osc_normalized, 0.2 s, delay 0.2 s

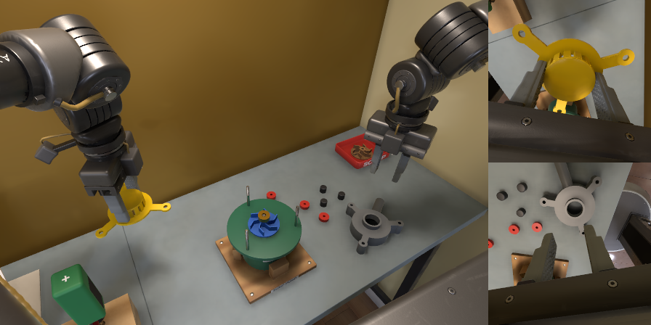R 401 -222 984, 0 1 -100, -89 -46 -1, 35. L 515 281 1020, 0 0 -100, 90 -43 0, 55. Camera 70 231 1432, 71 -29 -65, -41 -91 -4

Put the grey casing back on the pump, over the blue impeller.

[-0.001, -0.004, -0.222, 0.004, 0.010, 0.065, 0.36, 0.000, 0.000, 0.000, 0.000, 0.000, 0.000, 0.18]
